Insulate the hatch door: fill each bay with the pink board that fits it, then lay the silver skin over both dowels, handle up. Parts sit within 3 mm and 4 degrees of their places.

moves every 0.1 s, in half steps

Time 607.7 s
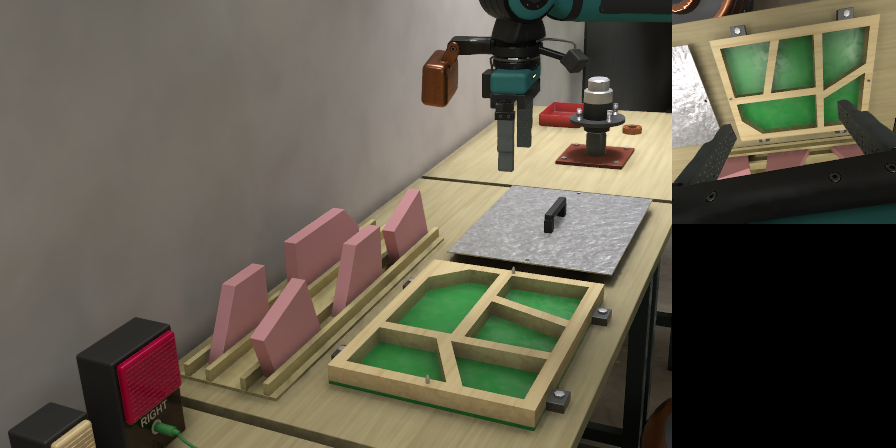C521 R558591543500600500461500408110

R503498501
E504511
E515536
E528567
E538591
E539594
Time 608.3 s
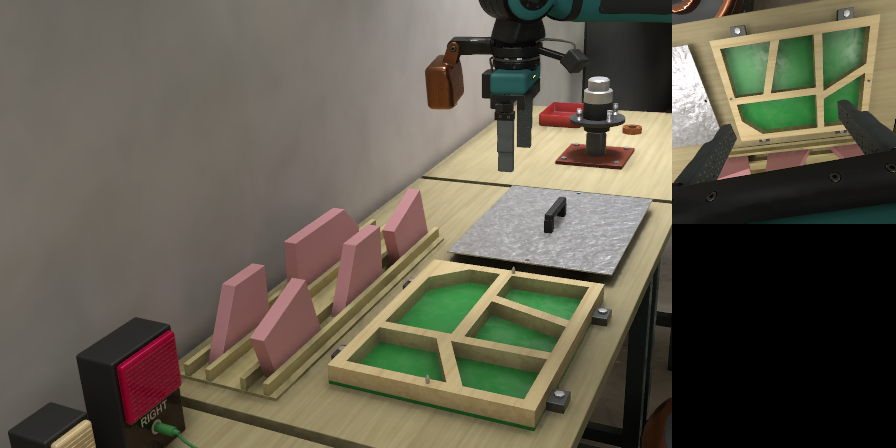C521 R558591543500600500461500408110

E531574
hold
hold
hold
hold
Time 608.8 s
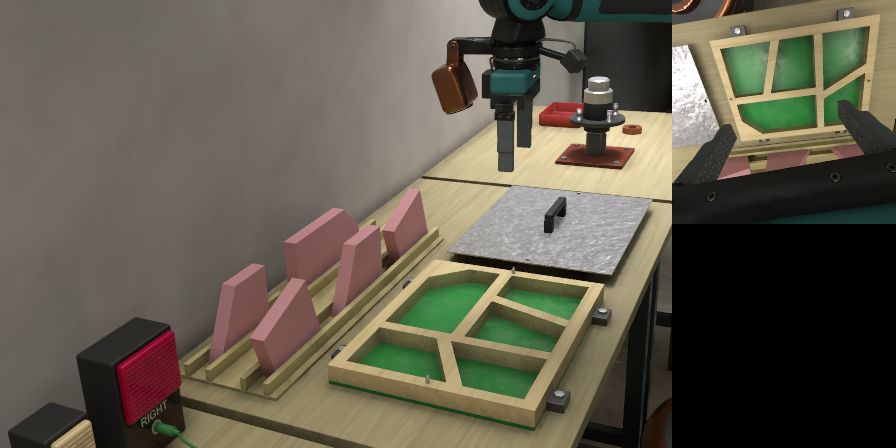C521 R558591543500600500461500408110

hold
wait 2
B501505500
B502517500
B504533500
B505548501
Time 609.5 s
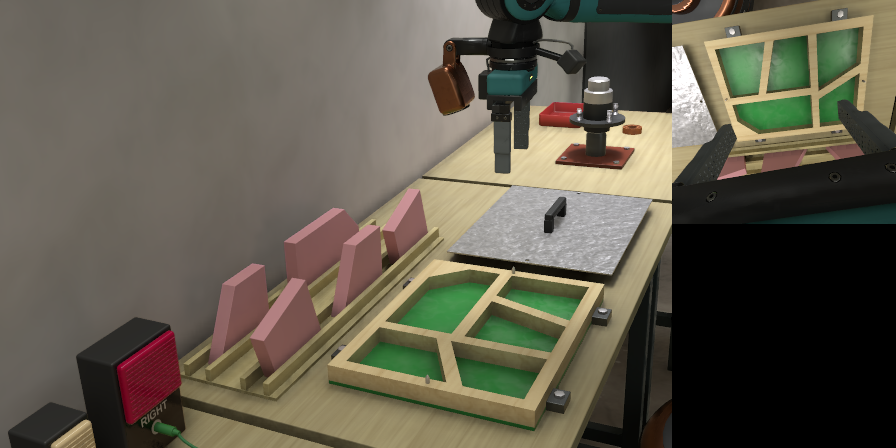C521 R556590538500600500461500408110

B507557501
B507559501
B507555500
B505545500
B504530500
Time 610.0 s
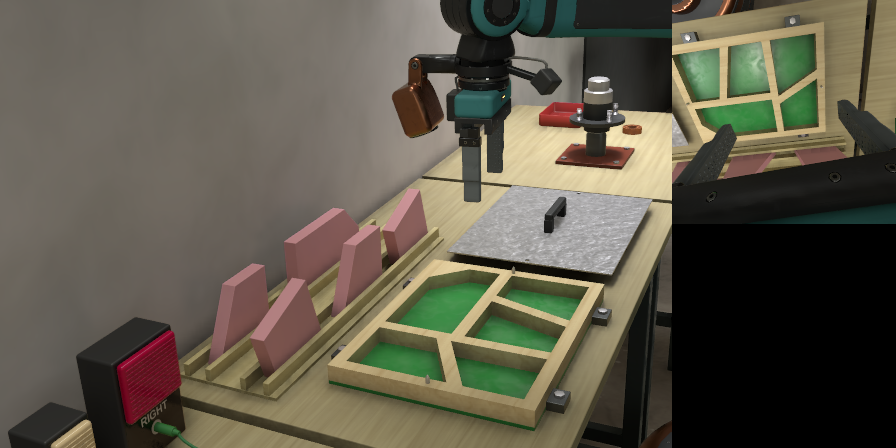C521 R542591514500600500462500408110

hold
hold
hold
hold
hold
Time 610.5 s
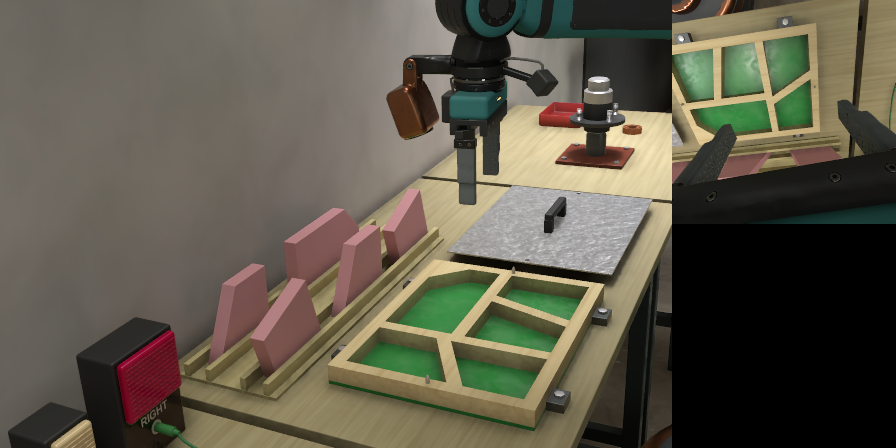C521 R541590512500600500462500408110

R502498499
hold
hold
R491504504500492500496
R474510506500484500487
